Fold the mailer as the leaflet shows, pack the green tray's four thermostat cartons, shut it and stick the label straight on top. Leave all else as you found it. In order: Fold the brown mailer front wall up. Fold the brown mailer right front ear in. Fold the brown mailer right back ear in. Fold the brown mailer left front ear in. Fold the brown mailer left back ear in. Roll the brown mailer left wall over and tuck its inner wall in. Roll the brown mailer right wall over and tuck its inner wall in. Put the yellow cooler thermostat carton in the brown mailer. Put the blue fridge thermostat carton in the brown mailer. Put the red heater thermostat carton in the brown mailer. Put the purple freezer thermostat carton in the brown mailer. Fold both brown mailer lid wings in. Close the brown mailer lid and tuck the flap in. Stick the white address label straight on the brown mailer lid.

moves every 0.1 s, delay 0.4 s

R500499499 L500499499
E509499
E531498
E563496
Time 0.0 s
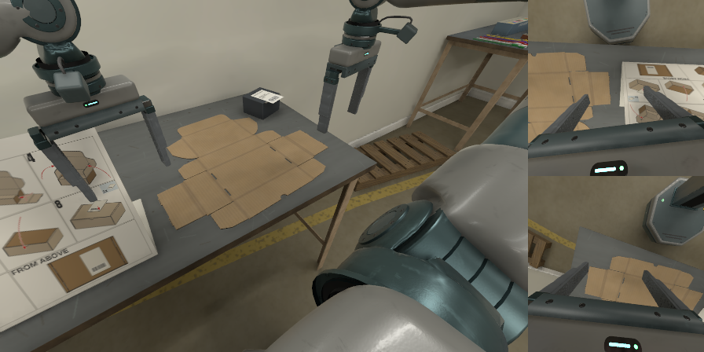C544 R545578376500600500428500430128e613504325 L433580323500600500428500431128e380523258 E457543

E597494
E626492
E644490
E650490
E642490
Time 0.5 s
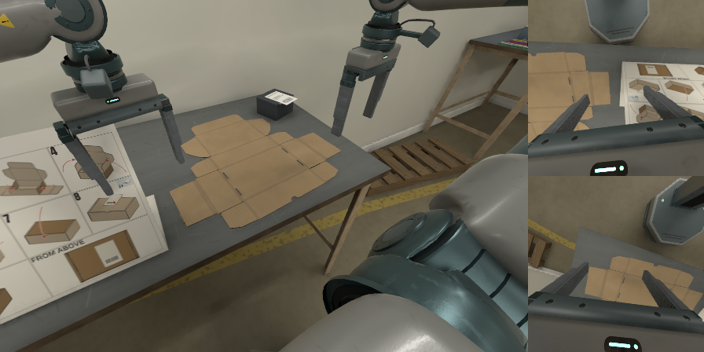C544 R559578371500600500422500438128e622504314 L443580329500600499422500438128e383523270 E462543

E622492
E592494
hold
hold
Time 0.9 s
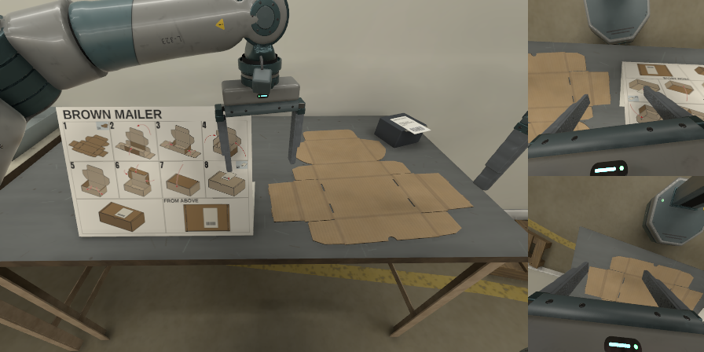C542 R626579318500600500401500487128e649505237 L505581343500600500401500488128e423524323 E493541

hold
hold
hold
hold
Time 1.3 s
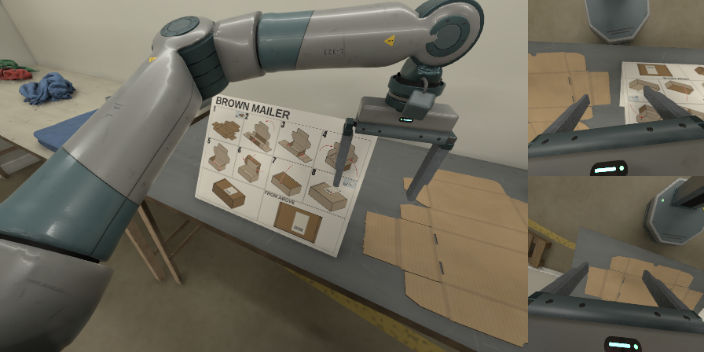C540 R653580255500600500405500531128e639506171 L554582329500600500405500531128e471525345 E519539

hold
B500499500
B498494499
B494485497
B490474495
B486463493
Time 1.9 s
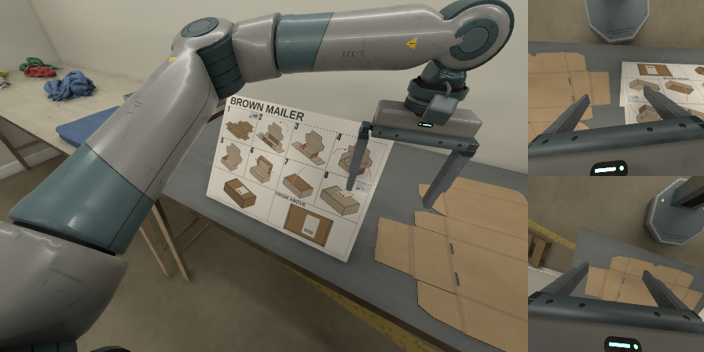C540 R654580250500600500406500534128e637506166 L557582327500600500406500534128e475525346 E520539

R501500497 B482454492
B479447490
L499499499 B477442489
B476437488
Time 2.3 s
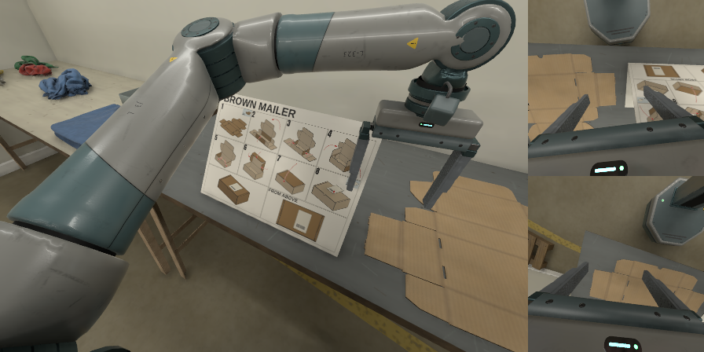C540 R654579249500600500406500534128e637506167 L558582326500600500406500534128e475525347 E520539

B475435488
B474434487
B474435487
B476437488
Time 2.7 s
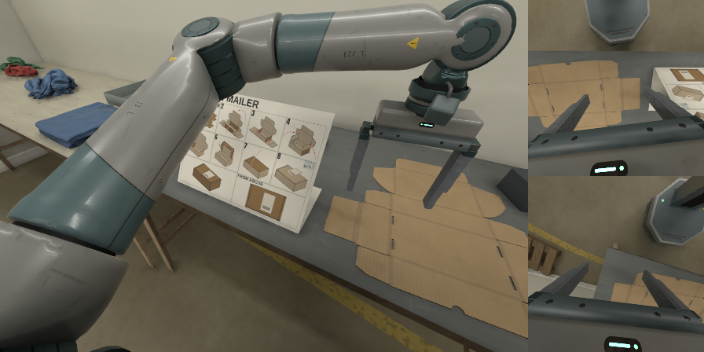C540 R654580249500600500406500534128e635506169 L558582327500600500406500534128e473525348 E520539

B478442489
B480449490
B483457492
B487466494
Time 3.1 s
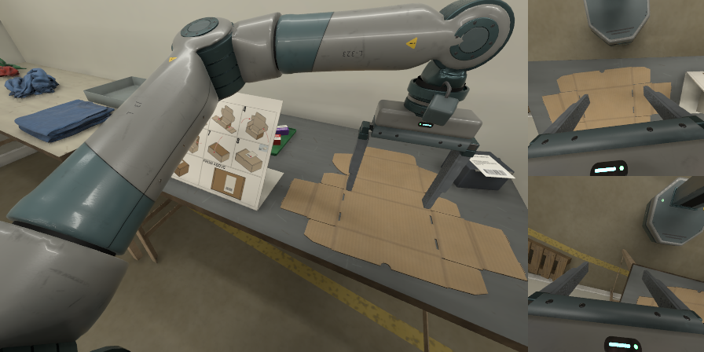C540 R654580250500600500406500534128e637506167 L557582327499600500406499534128e475525347 E520539

B491475495
B495486497
hold
hold
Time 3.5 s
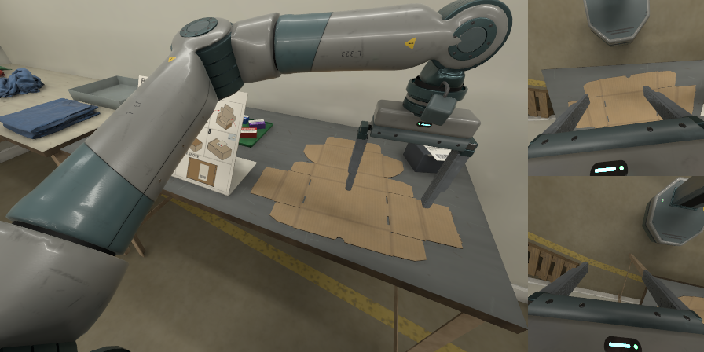C540 R653580250500600500406500534128e635506169 L557582327499600500406499534128e472525348 E520539

hold
hold
hold
hold
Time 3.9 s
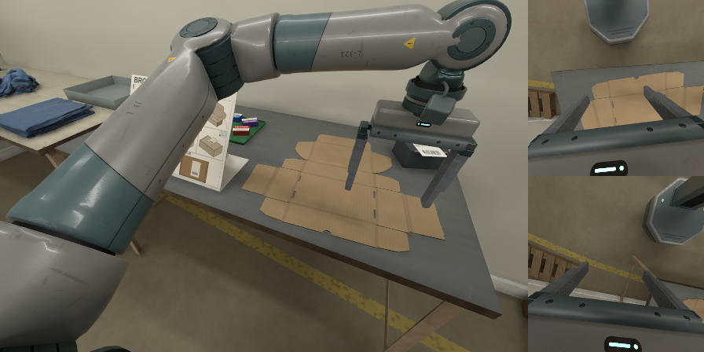C540 R653580250500600500406500534128e637505167 L557582327499600500406499534128e474525347 E520539

hold
hold
hold
R499503499e502506502 L499504499e502505500
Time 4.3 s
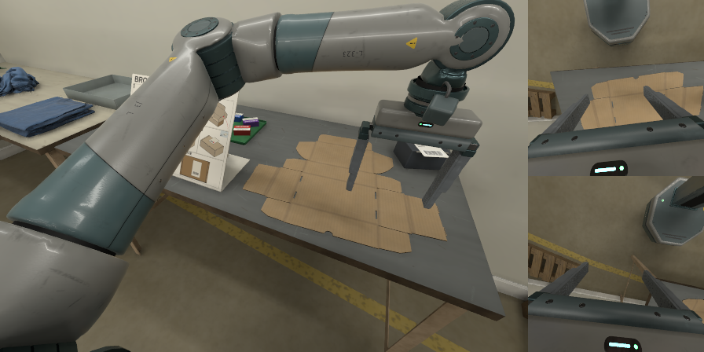C540 R654580250500600500406500534128e637506166 L557582327499600500406500534128e475525346 E520539

R499511499e502513502 L499511499e502513500
R499520499e502521502 L499520499e502521500
R499523500e501525502 L499523499e502525500
R499520500e501523502 L499520500e502523499
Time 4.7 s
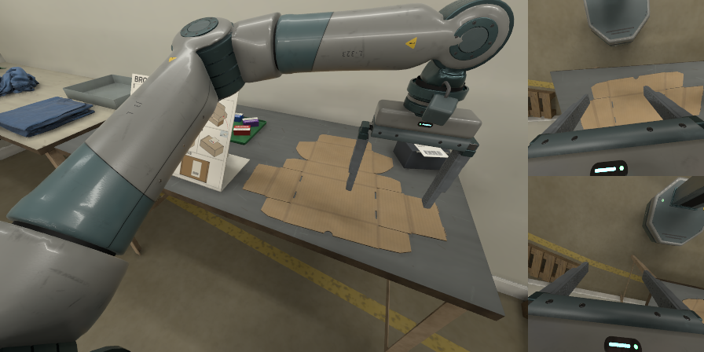C540 R654580250500600500406500534128e638506166 L557582327500600500406500534128e475525346 E520539

R499512499 L499512499
hold
hold
hold
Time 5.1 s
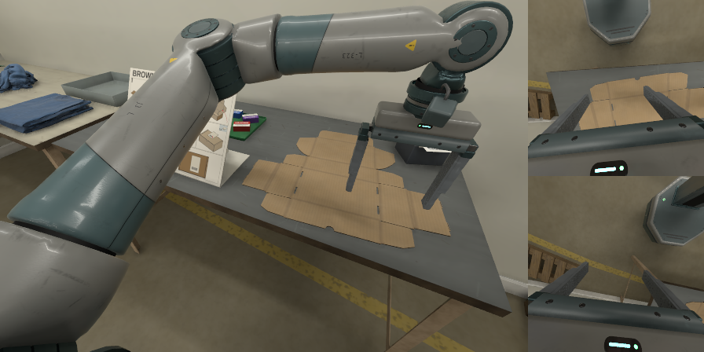C540 R654580250500600500406500534128e638505166 L557582327499600500406500534128e475524346 E520539

hold
R511502507506498493500 L492506525
R525504514512496485460 L485511551500500500462
R541502528521491474460 L478516573
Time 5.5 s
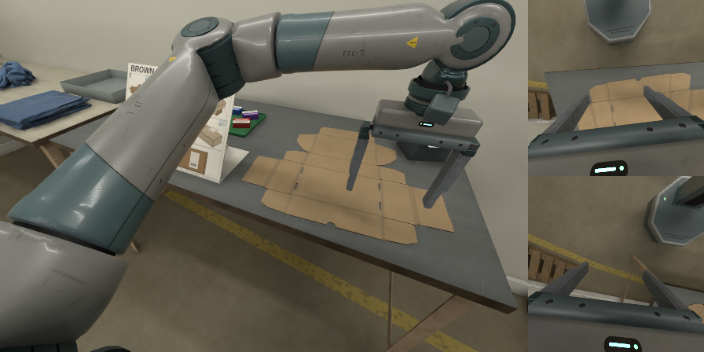C540 R654580250500600500406500534128e638506166 L557582327500600500406500534128e475525346 E520539

R548495540528486467460 L476519580
R544484552533480463474 L476521580
R532474559536475463500 L476524579
R512464565536471465500 L476529577
R492457568535468467500 L478534574
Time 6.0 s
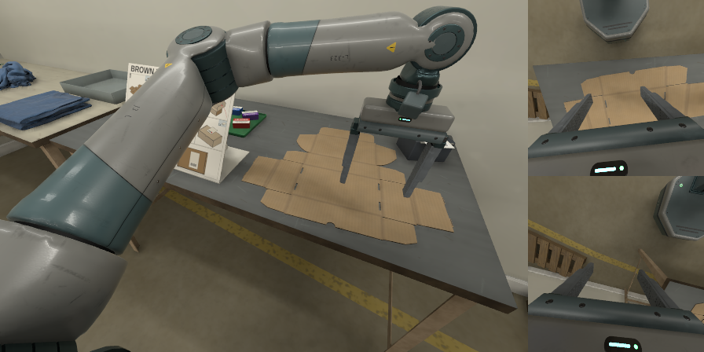C540 R660581253512599510405508531090e637509163 L554585339499600500406500534098e470529349 E520539

R470452570534464468500 L482536558
R451449568533462470500 L488533539
R433449564532460471500 L493523520502500499500
R419450557531459473500
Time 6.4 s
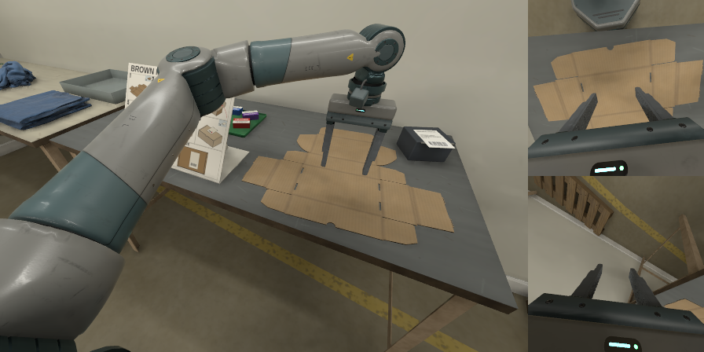C540 R673576271540577551408536517064e637520152 L547592364499600499406500534090e463536353 E520539

R407453550530458474500
R399458542528458474500
R393464532526458474500
R389470524524459474500
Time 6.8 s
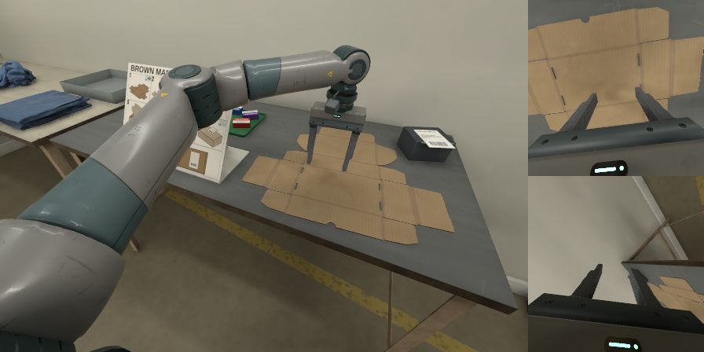C540 R661560293531538587422562500064e640533149 L542603379500600499406500534090e461543354 E520539

R386477515523459474500
R386484508522459474500
R391493501521460474500
R398501496519461474500
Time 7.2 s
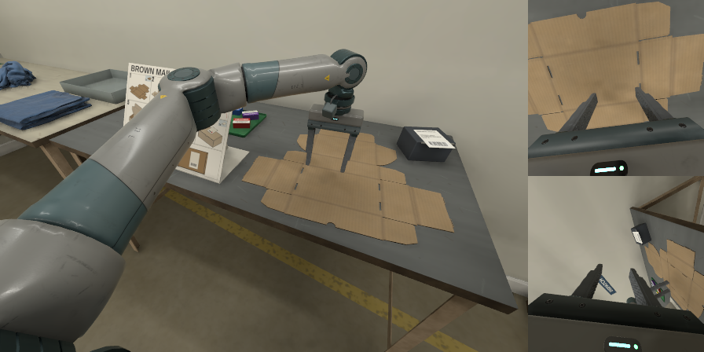C540 R631547308492504600445583492064e648548157 L542604380500600500406500534090e461544355 E520539

R401511491518462473500
R401520486518461470500e515526588
R403531483518460467500
R409540481518459464500
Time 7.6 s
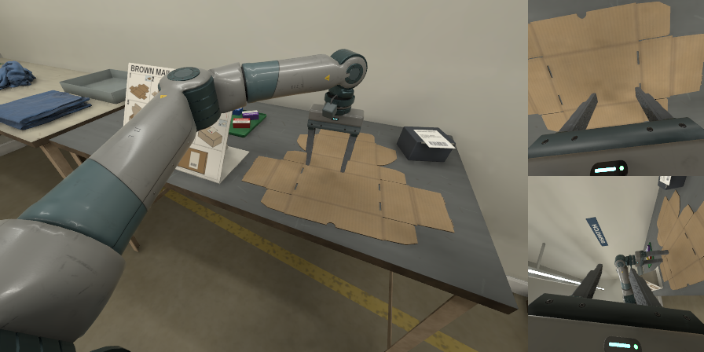C540 R595541311449489585475597497064e657557174 L542604380500600500406500534090e461544355 E520539

R419549481517460462500
R429555482517461461500
R442561485516463459500
R455565490516464458500e475477600
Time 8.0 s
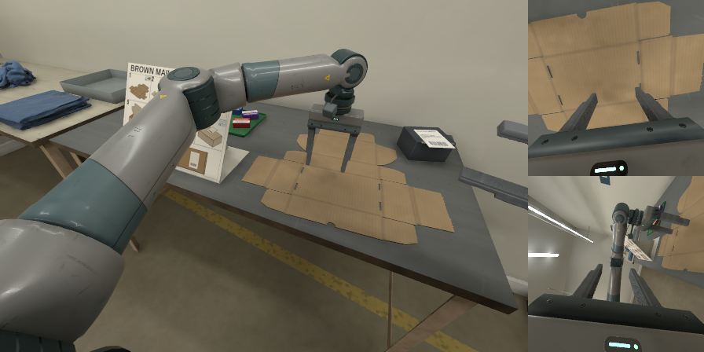C540 R563546307415497553504599513064e662564200 L542604380500600500406500534090e461544355 E520539

R469566496515466456500e467468595
R481566503515467455500e459461590 Le503499500
R493562510516469454500
R504556518516470453500
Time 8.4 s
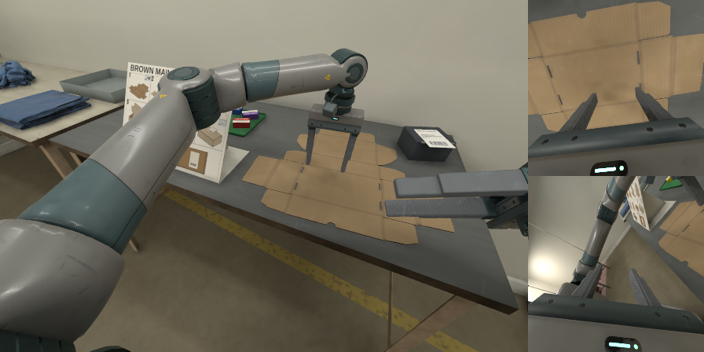C540 R539563301405529515532586540064e660564233 L542604380500600500406500534090e461544354 E520539

R513547526517472452500
R521538534517474451500
R523527536516478455500
R522517534514483462500
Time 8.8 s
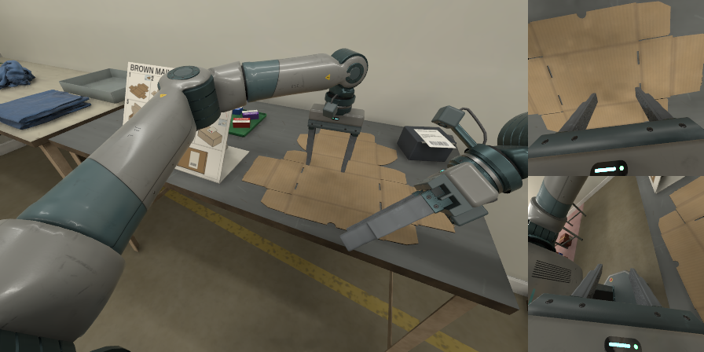C540 R531584301429570491547556568064e648553262 L542604380500600500406500534090e461543354 E520539

R516508524510489474500
R509503514506494485500
hold
hold
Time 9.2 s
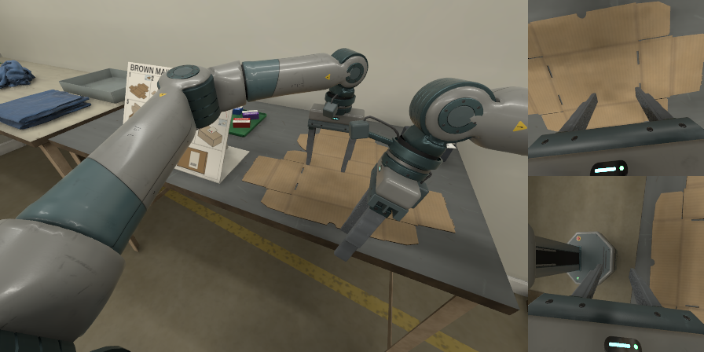C540 R538599312482598494540513591064e626535286 L542604380500600500406500534090e461543354 E520539

hold
R500499498
hold
hold
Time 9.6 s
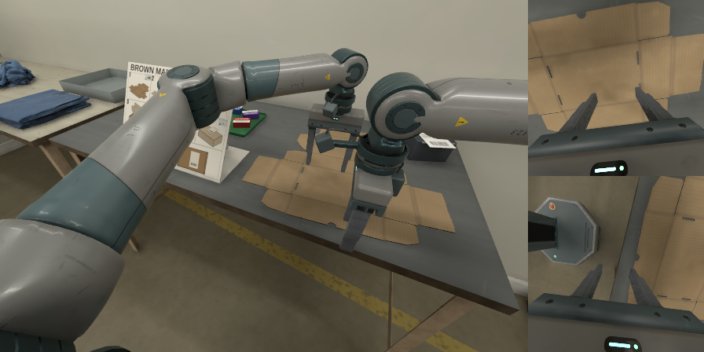C540 R541601318500600500534500594064e620531289 L542604380500600500406500534090e461543354 E520539

R500499498
R500499497 L499498499
hold
R499499498
hold
L500499499
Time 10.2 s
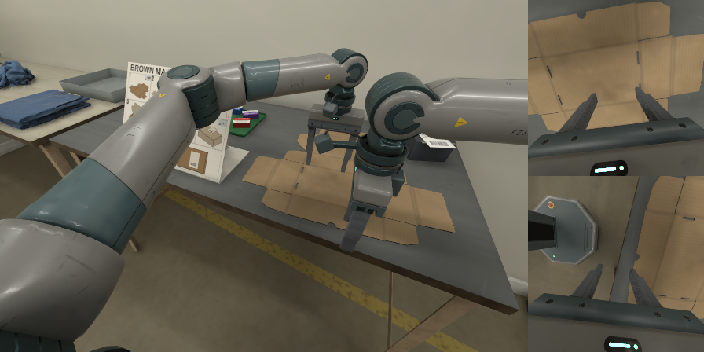C540 R541601317500600500534500594064e620531289 L542604380500600500406500534090e461543354 E520539

hold
R500502499 L500502499
R500515500e502509502 L500513498
R501528501500499501500e503517503 L500524498
R501534503 L500528498
R501531503 L500524499
